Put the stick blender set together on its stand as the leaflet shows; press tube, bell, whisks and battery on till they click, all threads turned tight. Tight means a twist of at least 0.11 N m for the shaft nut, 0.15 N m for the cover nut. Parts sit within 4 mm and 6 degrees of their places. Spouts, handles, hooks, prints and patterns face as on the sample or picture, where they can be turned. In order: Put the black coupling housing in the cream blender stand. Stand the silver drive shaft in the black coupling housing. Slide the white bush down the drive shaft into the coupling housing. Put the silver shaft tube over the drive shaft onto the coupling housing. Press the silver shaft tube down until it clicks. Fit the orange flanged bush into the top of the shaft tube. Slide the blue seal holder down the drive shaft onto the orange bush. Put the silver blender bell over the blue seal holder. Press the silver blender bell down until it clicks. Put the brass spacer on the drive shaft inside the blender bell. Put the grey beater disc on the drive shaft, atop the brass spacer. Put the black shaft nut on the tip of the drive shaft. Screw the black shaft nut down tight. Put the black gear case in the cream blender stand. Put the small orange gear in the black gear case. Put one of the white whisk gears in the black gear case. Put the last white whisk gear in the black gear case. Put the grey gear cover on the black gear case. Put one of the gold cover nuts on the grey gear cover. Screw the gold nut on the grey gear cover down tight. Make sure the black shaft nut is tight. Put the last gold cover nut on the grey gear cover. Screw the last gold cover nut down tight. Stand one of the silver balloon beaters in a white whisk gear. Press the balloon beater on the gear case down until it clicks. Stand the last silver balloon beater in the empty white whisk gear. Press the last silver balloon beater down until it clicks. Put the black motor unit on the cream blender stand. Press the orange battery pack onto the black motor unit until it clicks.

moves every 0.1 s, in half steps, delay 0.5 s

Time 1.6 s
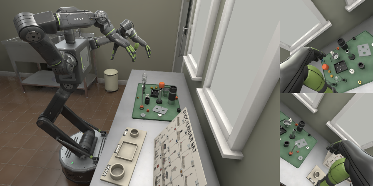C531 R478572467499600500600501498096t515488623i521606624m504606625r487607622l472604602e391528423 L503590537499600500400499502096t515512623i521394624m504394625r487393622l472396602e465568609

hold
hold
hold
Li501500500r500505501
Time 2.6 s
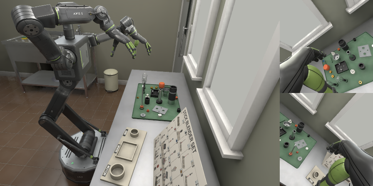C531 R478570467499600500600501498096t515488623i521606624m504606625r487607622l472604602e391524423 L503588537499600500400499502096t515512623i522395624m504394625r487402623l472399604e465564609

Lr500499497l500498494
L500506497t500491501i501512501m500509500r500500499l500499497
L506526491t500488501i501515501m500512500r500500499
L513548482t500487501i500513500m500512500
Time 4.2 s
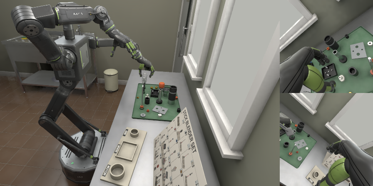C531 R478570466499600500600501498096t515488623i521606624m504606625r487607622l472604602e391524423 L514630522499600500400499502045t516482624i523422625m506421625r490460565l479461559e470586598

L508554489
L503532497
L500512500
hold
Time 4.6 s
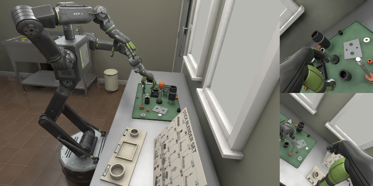C531 R478570467499600499600501498096t515488623i521606624m504606625r487607622l472604602e391524423 L518651516499600500400499502052t515487624i524420625m506420625r490460566l479461560e470597590

hold
hold
hold
L499496504
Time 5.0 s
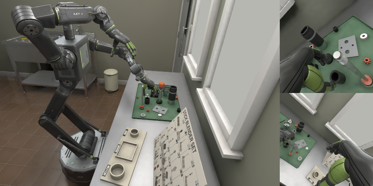C531 R478570467499600500600501498096t515488623i521606624m504606625r487607622l472604602e391524423 L520659514499600499400499502052t515487624i524420625m506420625r490460566l479461560e469602588

L497494506
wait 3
L490512499
L483526497e499508496
L484530499
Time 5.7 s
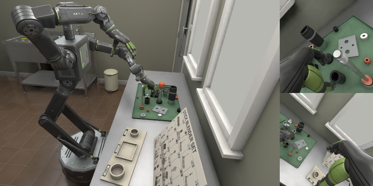C531 R478570467499600500600501498096t515488623i521606624m504606625r487607622l472604602e391524423 L520659514500600499400500501052t515487624i524420625m506420625r490460566l479461560e469601588

L493528501
L497526503501500501500
L499520501
L499508501
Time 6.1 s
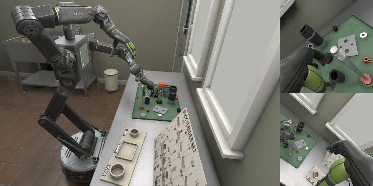C531 R478570467499600500600501498096t515488623i521606624m504606625r487607622l472604602e391524423 L518662514499600499400499502052t515487624i524420625m506420625r490460566l479461560e469602588

hold
hold
Lt500493500i500506500m501506500
Lt500487500i500512500m501512500
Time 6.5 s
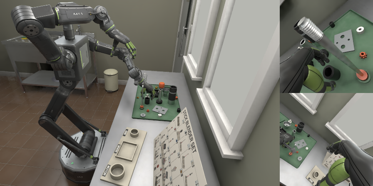C531 R478570467499600500600501498096t515488623i521606624m504606625r487607622l472604602e391524423 L518668514499600500400499501052t515487624i524420625m506420625r490460566l479461560e468605587

Li500512500m500512500
Lt500498500i500501500m500501500
Lt500494499i500501500m500502499r500500499l500500499
Lt501488497i499504499m500504498r500500497l500500497
Lt501486497i499507499m500507498
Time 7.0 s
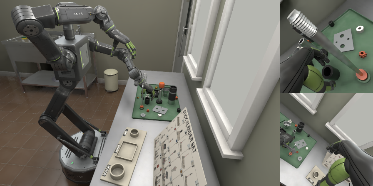C531 R478570467499600500600501498096t515488623i521606624m504606625r487607622l472604602e391524423 L517668514499600500400499502041t515481624i524425626m507425625r490460566l479461560e468605587

Lt501488497i499506498r500500497l501500497
Lt501487497i499509498m499509497r500500497l501499498
Ll501499498
Lr500500497l500500498
L499494501
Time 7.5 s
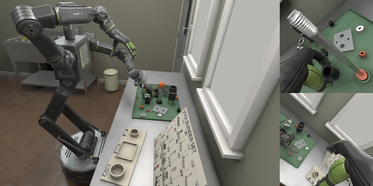C531 R478570467499600500600501498096t515488623i521606624m504606625r487607622l472604602e391524423 L517668514499600500400499501032t515476624i524429626m507428625r490460564l479461557e468605587

L499480501t500486497i499507499m500507498r500499497l500500498
L499462501
L501442501r500499498l500499498
L506428500
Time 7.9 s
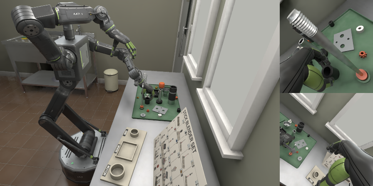C531 R478570467499600500600501498096t515488623i521606624m504606625r487607622l472604602e391524423 L517668514499600500400499501032t515476624i524430625m506430625r490460561l479460555e468605587

L520422489e508456486
L538422479r499499499l500499499e507456467
L552436470e504466448
L556456469e500472441
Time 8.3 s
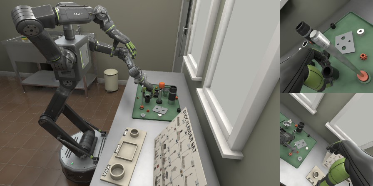C531 R478570467499600500600501498096t515488623i521606624m504606625r487607622l472604602e391524423 L518661514499600500400499502032t515476624i523430626m506429625r490459558l479460553e469602588

L544468476r500498499
L527474487
L511484497
hold
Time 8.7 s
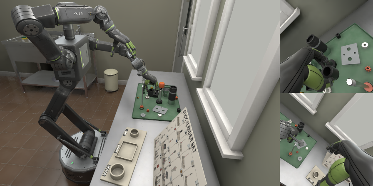C531 R478570467499600499600501498096t515488623i521606624m504606625r487607622l472604602e391524423 L526645509499600500400499502032t515476624i523430626m506429625r490458557l478458551e470594581

hold
hold
hold
hold
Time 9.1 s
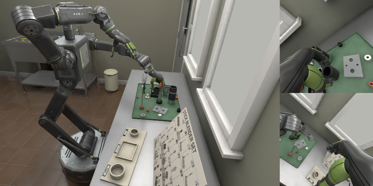C531 R478570466499600500600501498096t515488623i521606624m504606625r487607622l472604602e391524423 L533641505499600500400499502032t515476624i523430626m506429625r490457556l478458551e470590573

L497498500
hold
hold
hold
B501499497
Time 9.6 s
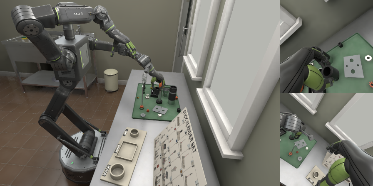C531 R478570467499600500600501498096t515488623i521606624m504606625r487607622l472604602e391524423 L533641505499600500400499502032t515476624i523430626m506429625r490457556l478458551e470590574

B503497488
B506495476
B509492464
B511488452
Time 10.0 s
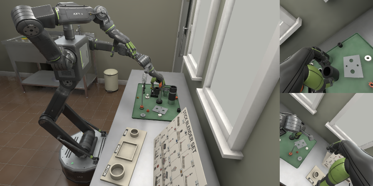C531 R478570467499600500600501498096t515488623i521606624m504606625r487607622l472604602e391524423 L533641505499600500400499502032t515476624i523430626m506429625r490457556l478458551e470590573

B513486443
B515484435
L496496501 B517483429
B517482426
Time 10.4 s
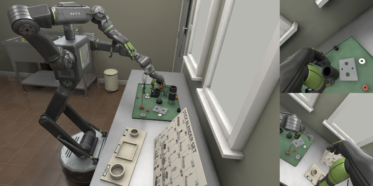C531 R476570458499600499600501492096t515488623i521606624m504606625r487607622l472604602e386524420 L533641493499600500400499508032t515476624i523430626m506429625r490457556l478458551e475590565

B517482425
B517482426
B517482428
B515484434
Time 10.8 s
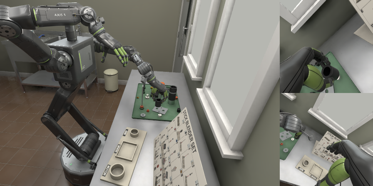C531 R466570434499600500596501473096t515488623i521606624m504606625r487607622l472604602e371524414 L529641457499600500404499527032t515476624i523430626m506429625r490457556l478458551e486590539

B514486441
B512488449
B509490460
B506493473
